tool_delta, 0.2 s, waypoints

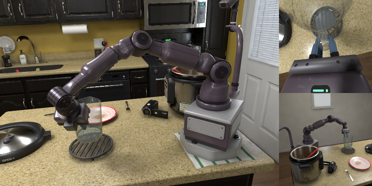R -220 337 625, 1 78 63, 100 0 -2, 22. Camera 1420, -1 35 94, 100 4 0

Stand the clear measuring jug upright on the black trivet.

R494499509500501500478
